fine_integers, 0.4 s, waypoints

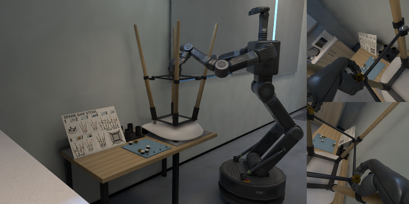R 664 -179 1047, 0 -3 -100, 88 48 -2, 25, tips 15 29 124, 24 69 125, 6 70 125, -10 40 66, -21 39 60. L 632 165 1048, -1 3 -100, -82 -57 -1, 26, tips 15 -28 124, 24 -68 125, 6 -68 125, -10 -40 66, -21 -39 60. Base. Camera 554 2114 1266, 12 -97 -21, -99 -13 0
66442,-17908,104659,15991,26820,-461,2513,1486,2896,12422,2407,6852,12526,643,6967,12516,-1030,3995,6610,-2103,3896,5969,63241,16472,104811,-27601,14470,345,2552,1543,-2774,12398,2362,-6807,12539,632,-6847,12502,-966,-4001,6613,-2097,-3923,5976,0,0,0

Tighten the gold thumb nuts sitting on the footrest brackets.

66454,-17844,104756,25835,17358,-290,698,1621,4338,11978,2270,6168,12318,550,6119,12252,-1023,4011,6236,-2062,3899,5599,63190,16537,104766,-18715,25077,512,669,1573,-4139,12066,2256,-6127,12335,604,-6217,12271,-964,-4019,6237,-2055,-3923,5605,-18,-76,1
